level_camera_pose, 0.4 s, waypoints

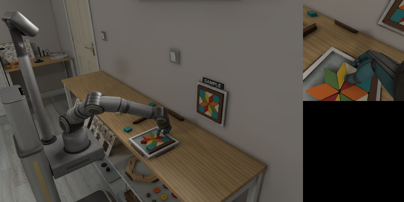R 18 730 1053, -42 88 21, 80 25 55, 19, tips 13 17 104, 13 61 105, 6 37 62. Base. Camera 764, -2 44 90, 100 5 0
R505682513458588521580525555019t500500500i500500500m500500500 B500500500

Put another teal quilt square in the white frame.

R505680514458588521580525555036t500487500i500514500
